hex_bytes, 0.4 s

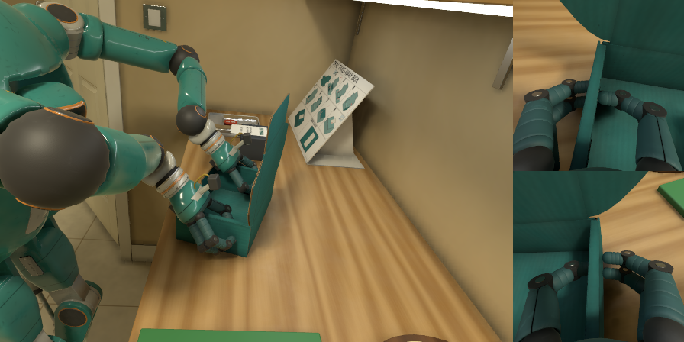R 2 438 537, 74 66 -13, -21 5 -98, 7, tips 0 -11 128, 12 13 131, -12 12 130. L 54 441 751, 75 66 -10, -12 0 -99, 5, tips 0 8 125, 12 -14 132, -12 -15 132. Base. Camera 466, 5 46 89, 99 -11 0

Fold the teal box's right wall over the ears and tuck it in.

7C780D82D6F181F6B3FFF8007D78278007E87E88007F87F7800800800800800800FFF800800800800800800800800800800800800
